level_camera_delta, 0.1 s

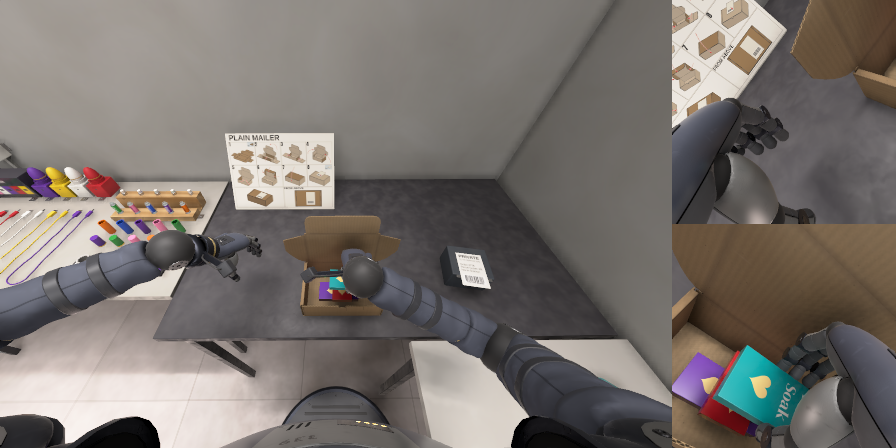R 35 559 304, 1 100 0, 0 0 100, 51, tips 15 13 124, 21 78 125, 4 78 125, -12 78 122, -27 74 109. L -243 530 328, 0 100 0, -41 0 -91, 70, tips 15 -4 124, 21 -89 126, 4 -89 125, -12 -90 122, -28 -92 108. Base. Head 0 48. Camera 673, 0 74 67, 100 0 0

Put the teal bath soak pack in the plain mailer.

R478503507500500501485t500514498i500492499m500496499r500498500l500500500 L500500500500500500501t500500500i500500500m500501500r500500500l500500500 B500500500
